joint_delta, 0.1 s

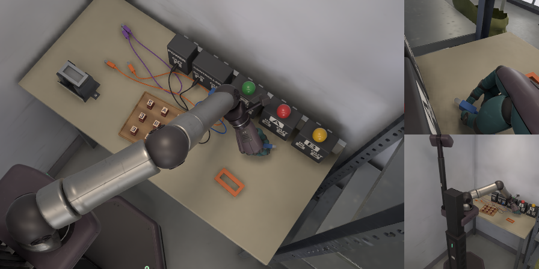R joints 28 80 24 59 97 -70 -4, 624 -328 28, 36 -39 -85, -74 -67 0, 3, tips 15 34 124, 16 59 125, 7 44 67, -10 41 60, -21 40 55. Torso joints 803. Camera 183 -386 1461, 24 16 -96, 58 -81 0

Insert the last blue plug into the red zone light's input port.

R503483500535498501519498t501503499i501495498m500500500r500500500l500500500
